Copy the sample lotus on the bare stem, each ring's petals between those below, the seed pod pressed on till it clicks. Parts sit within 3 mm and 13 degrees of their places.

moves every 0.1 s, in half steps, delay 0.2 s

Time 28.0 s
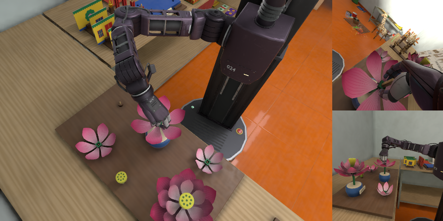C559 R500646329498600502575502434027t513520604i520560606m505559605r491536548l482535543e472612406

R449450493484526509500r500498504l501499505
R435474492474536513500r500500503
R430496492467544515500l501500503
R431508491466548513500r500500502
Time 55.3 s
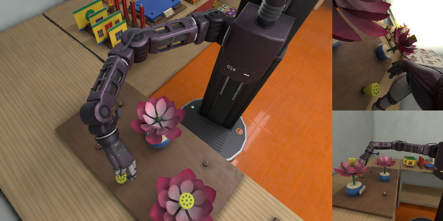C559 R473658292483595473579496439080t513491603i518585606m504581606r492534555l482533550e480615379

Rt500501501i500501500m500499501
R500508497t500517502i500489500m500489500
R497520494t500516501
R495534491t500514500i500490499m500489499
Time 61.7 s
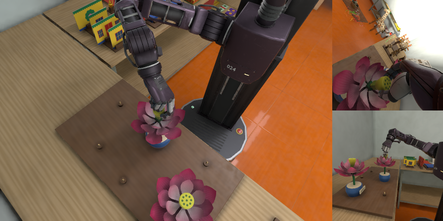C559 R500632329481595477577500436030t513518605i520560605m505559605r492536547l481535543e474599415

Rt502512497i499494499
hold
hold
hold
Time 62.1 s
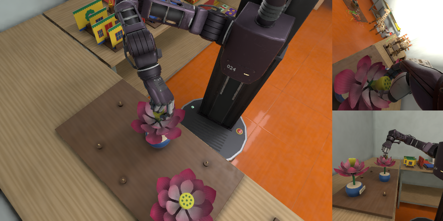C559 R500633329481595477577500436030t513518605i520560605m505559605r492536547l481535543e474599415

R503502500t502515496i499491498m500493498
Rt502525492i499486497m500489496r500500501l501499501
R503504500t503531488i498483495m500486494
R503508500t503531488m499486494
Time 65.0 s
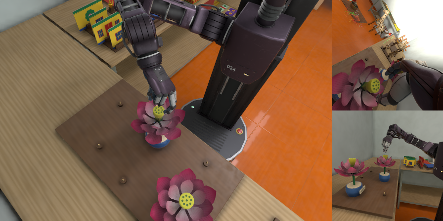C559 R500621329481595477577500436050t513508604i520570606m505570605r492534552l482533547e476594415

R505456506r500500502l500500501
R504468504r500500501l500500501
R504484502r500500501
Rr500499501
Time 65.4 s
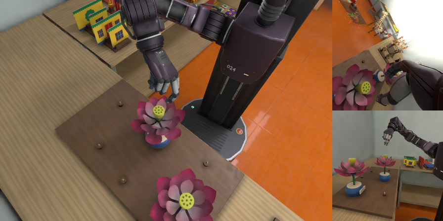C559 R501609330481595477577500436049t513509604i520570606m506570605r492535554l482533549e478590413

R503500500l500500501
hold
hold
Rl501499500
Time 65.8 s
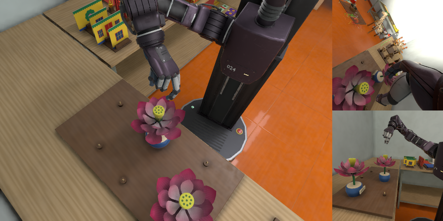C559 R501607330481595477577500436049t513509604i520570606m506570605r492534555l482533550e478589413

hold
hold
hold
hold
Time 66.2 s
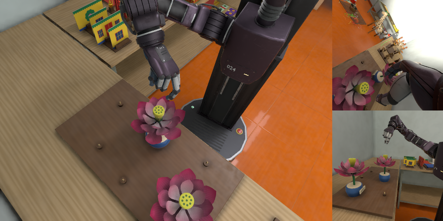C559 R501607330481595477577500436049t513509604i520570606m506570605r492534555l482533550e478589413

hold
hold
hold
hold
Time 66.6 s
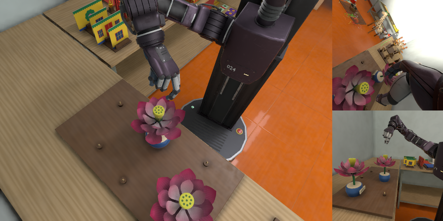C559 R501607330481595477577500436049t513509604i520570606m506570605r492534555l482532550e478589413

done
